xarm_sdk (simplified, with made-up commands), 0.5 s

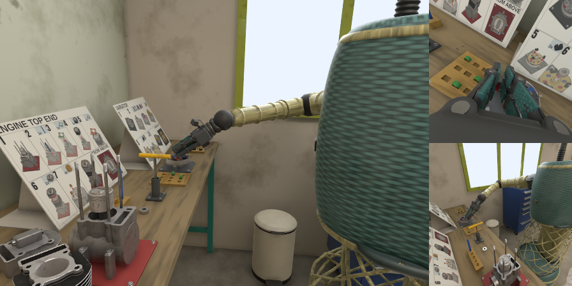R 753 -225 99, 69 45 -56, 57 -82 5, 11. Base. Camera 164 753 422, 39 -89 -24, -92 -40 2
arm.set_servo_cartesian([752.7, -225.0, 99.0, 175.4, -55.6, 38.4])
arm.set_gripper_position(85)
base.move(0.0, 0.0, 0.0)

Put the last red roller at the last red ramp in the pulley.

arm.set_servo_cartesian([760.9, -262.8, 105.1, 170.8, -59.7, 7.9])
arm.set_gripper_position(64)
base.move(0.1, 0.0, 0.0)
